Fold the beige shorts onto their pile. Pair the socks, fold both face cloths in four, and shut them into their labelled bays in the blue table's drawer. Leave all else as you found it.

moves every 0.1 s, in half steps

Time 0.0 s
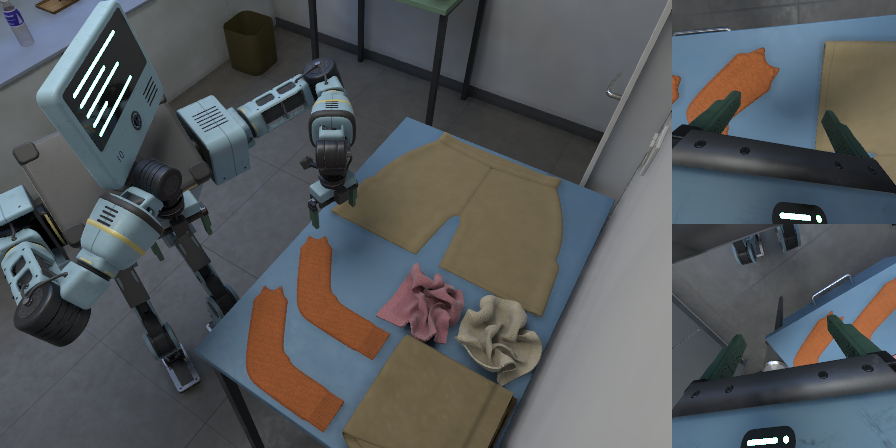C551 R404735429500600503582498558110e363704368 L488763473499600501579500561110e483712549

hold
Re508512502
Re514528501
Re521538505
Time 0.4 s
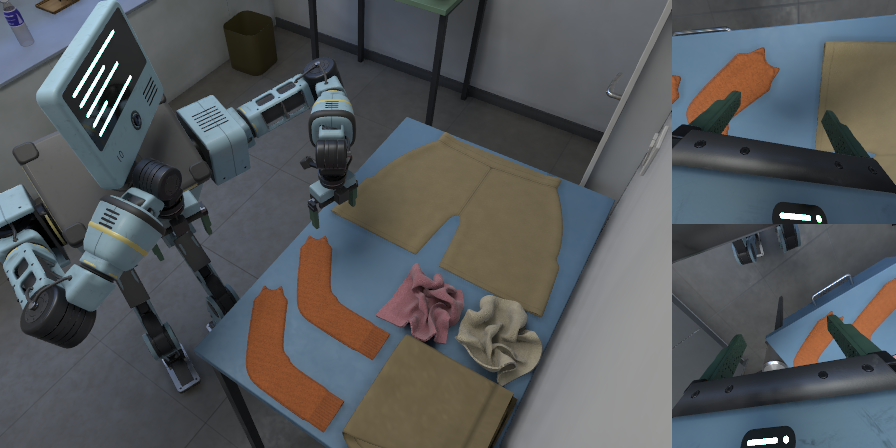C551 R404735429500600503582498558110e364707368 L488763473499600501579500561110e483712549

Re515530503
hold
hold
hold
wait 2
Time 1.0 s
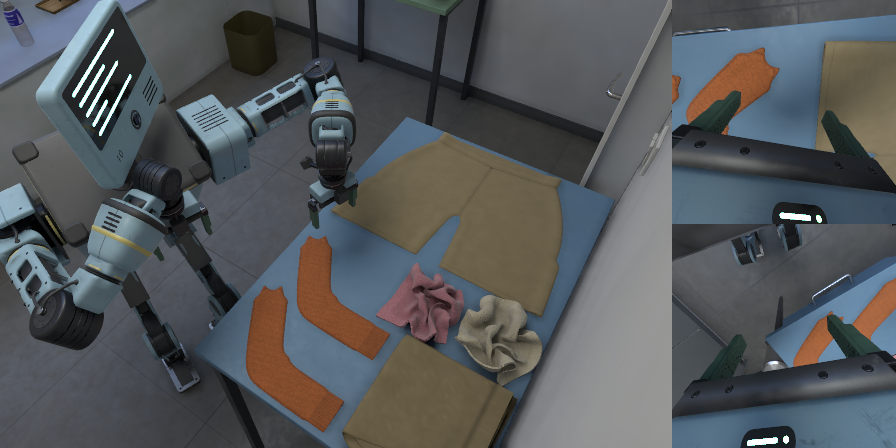C551 R404735429500600503582498558110e366711368 L488763473499600501579500561110e483711549

B501503503
B502508507
B503514511
R504500503 B504519514
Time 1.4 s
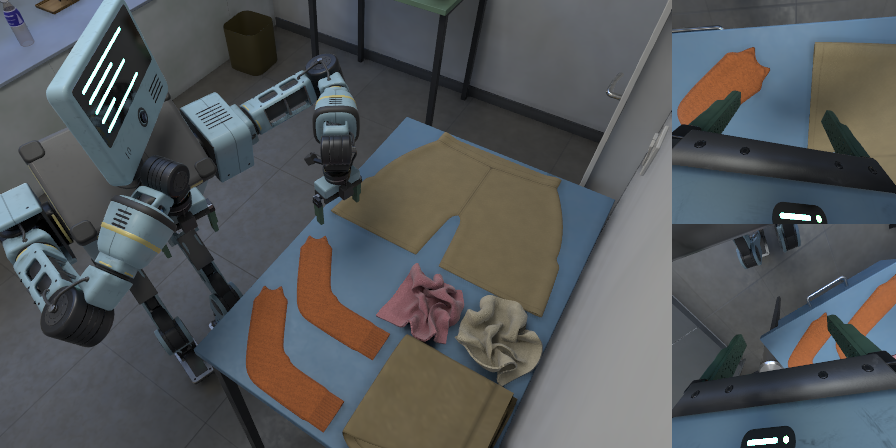C551 R409735432500600503580498560110e371711370 L492763478499600501578500563110e485711553

B505523517
B506527521
B506531524
B507533526
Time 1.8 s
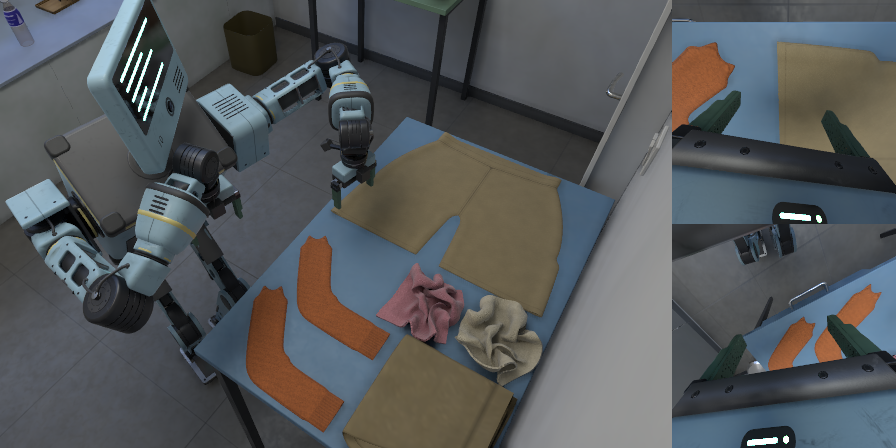C551 R424735441500600503576498565110e388711376 L503763492499600501573500568110e491711566

B507535527
B507537529
B508538529
B508537529
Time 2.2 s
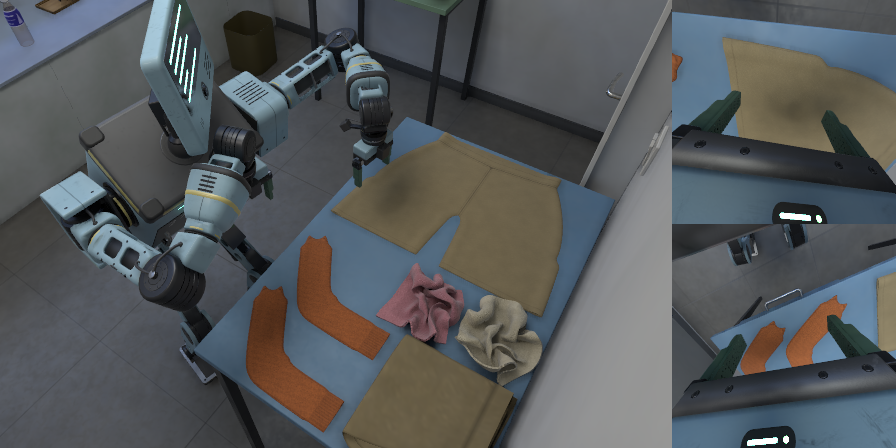C551 R442735455500600503570498571110e412711387 L517763513499600500567500574110e497711585

B507536529
B507535528
B507533525
B506529523
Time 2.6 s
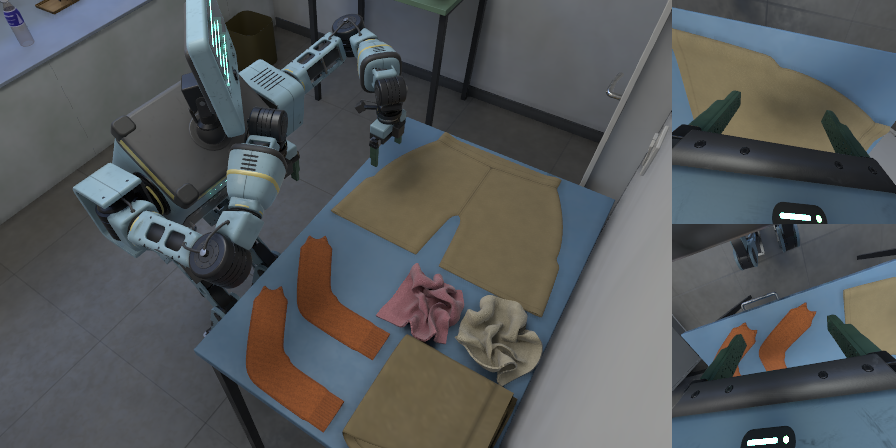C551 R456735468499600503565498576110e433711400 L526763531499600500562500579110e502711604

B505526520
B505522517
B504517514
B503512510
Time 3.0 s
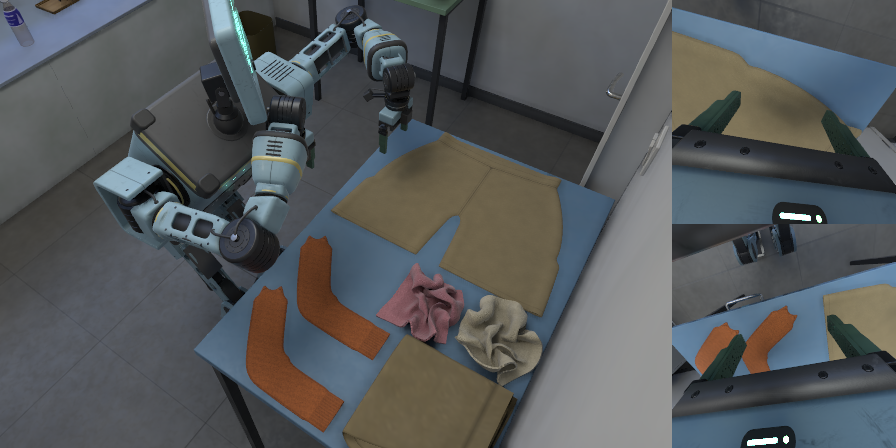C551 R466735479499600503561498580110e447711409 L533764546499600500557500582110e505711616

B502507506
B501503502
B501503500
B503507500
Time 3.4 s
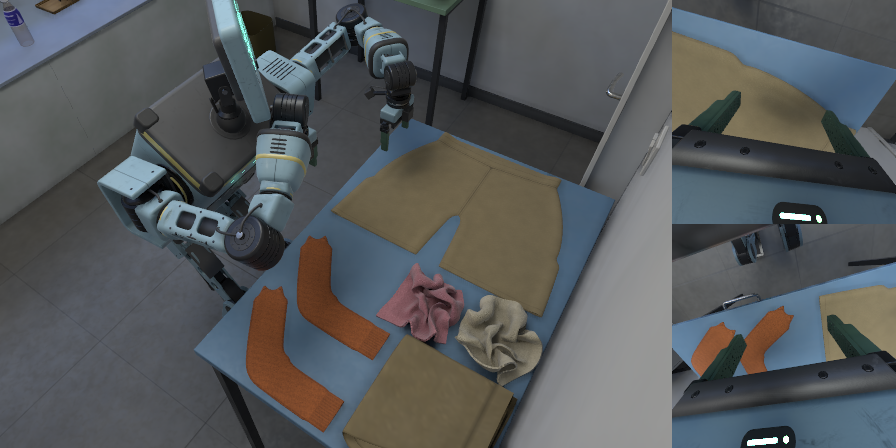C551 R467735480499600503560498580110e450711411 L534763547499600500557500582110e506711619

B505512500
B507517500
B509521500
B511525501
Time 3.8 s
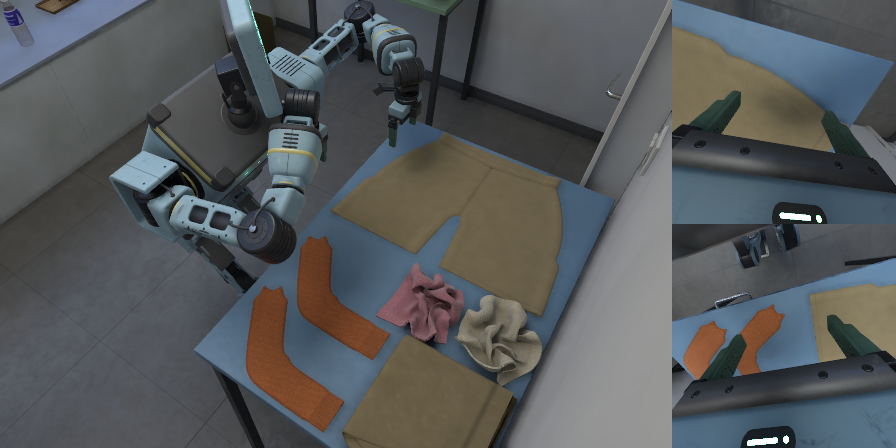C551 R474735485499600503560498580110e456711414 L541763552499600500557500582110e512711622

B512528501
B513531500
B514533500
B515535500
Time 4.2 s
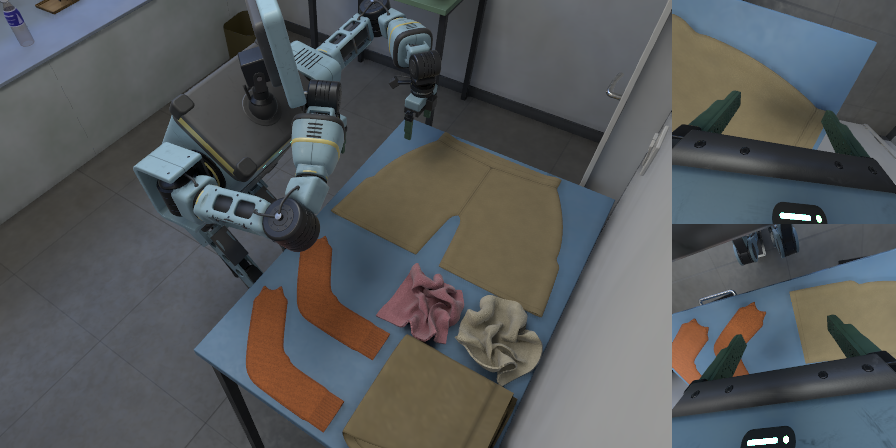C551 R487735493499600503560498580110e468711422 L553763560499600500556500583110e523711630

B516537501
B516538500
B516538500
B516538500
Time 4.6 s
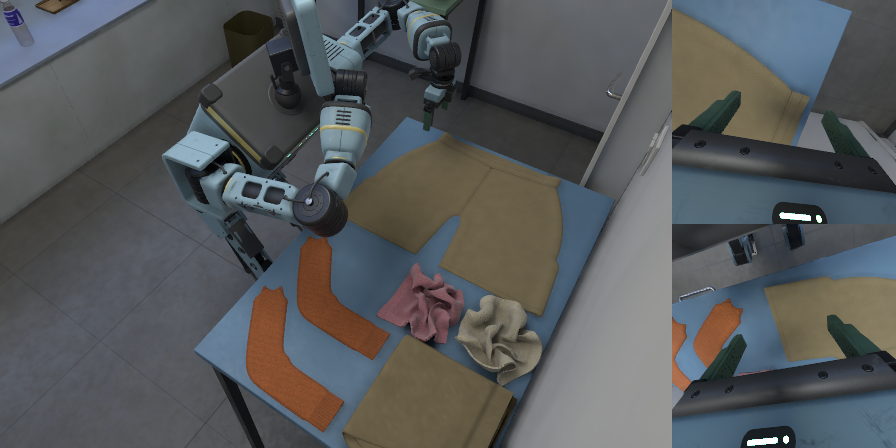C551 R502735502499600503560498580110e483711432 L569763570499600500556500583110e538711640

B516537501
B515535501
B515533500
B514531500
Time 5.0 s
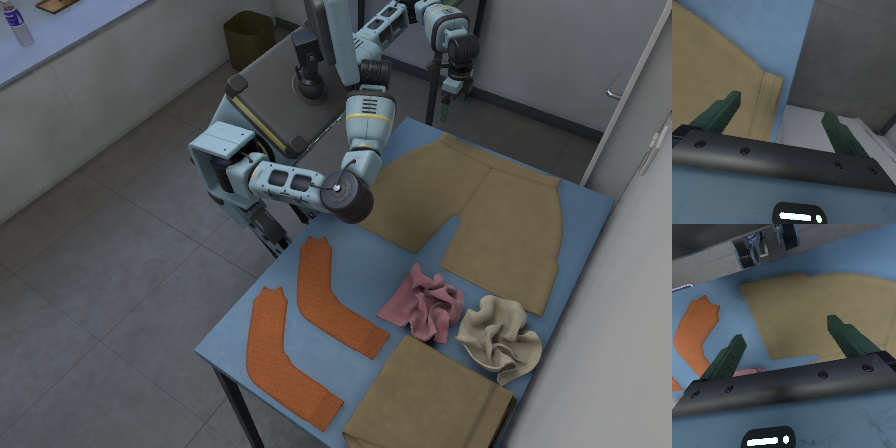C551 R516735511499600503560498580110e497711441 L582763578499600500556500583110e552711649

B512529500
B510525500
B509521500
B507517501
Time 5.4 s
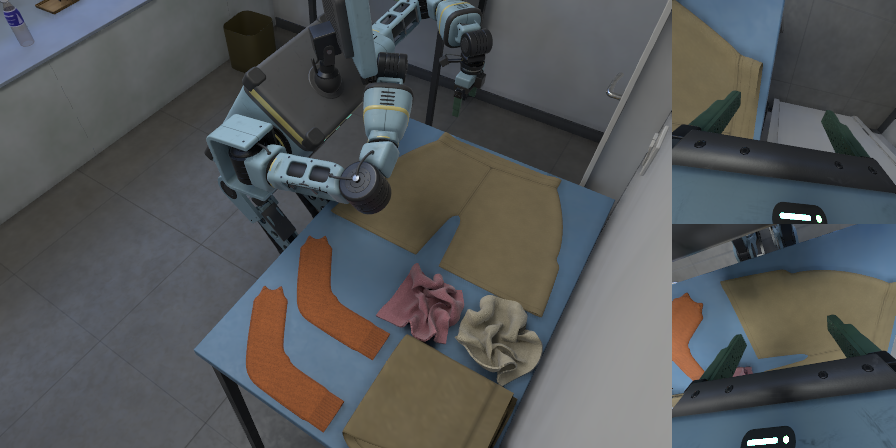C551 R526735517499600503560498580110e507711447 L592763585499600500556500583110e562711655

B506513501
B504509500
hold
hold
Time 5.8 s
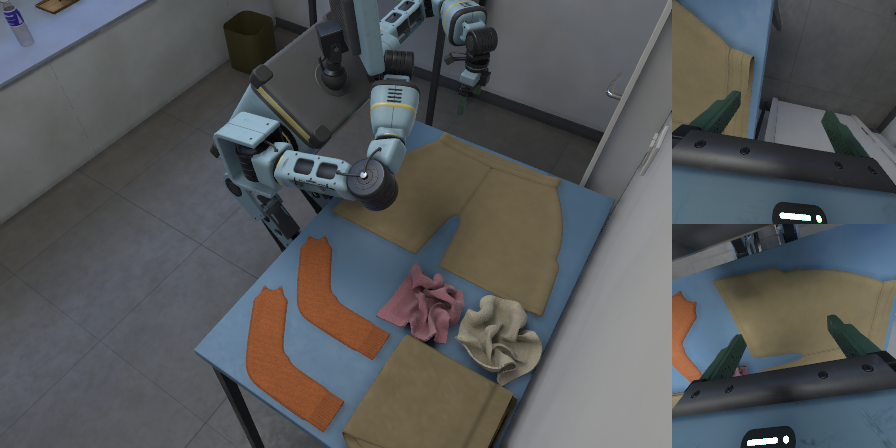C551 R529735519499600503560498580110e511711450 L595764587499600500556500583110e566711658

B500500500
B501502500
B501503500
B502504500
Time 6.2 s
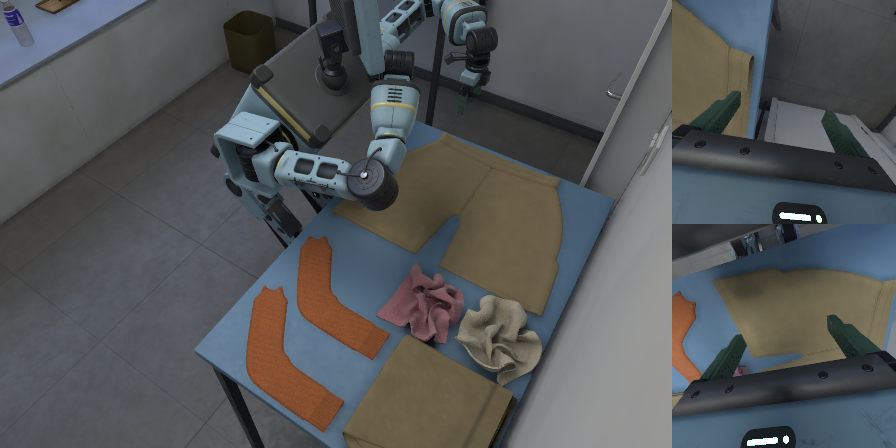C551 R529735519499600503560498580110e512711450 L595763587499600500556500583110e567711658

B502505500
B502506500
B503506500
B503506500
